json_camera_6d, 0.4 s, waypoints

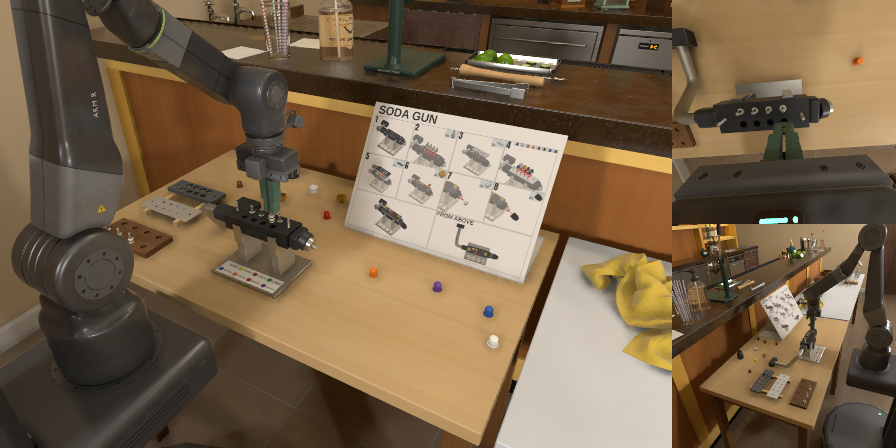R -124 -36 946, 2 84 54, 86 26 -44, 4. Base. Camera 1416, -2 -84 -54
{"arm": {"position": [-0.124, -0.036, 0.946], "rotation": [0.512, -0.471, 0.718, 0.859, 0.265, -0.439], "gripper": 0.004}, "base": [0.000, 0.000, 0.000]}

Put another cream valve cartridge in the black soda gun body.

{"arm": {"position": [-0.123, -0.029, 0.949], "rotation": [0.512, -0.473, 0.717, 0.859, 0.263, -0.440], "gripper": 0.000}, "base": [0.000, 0.000, 0.000]}
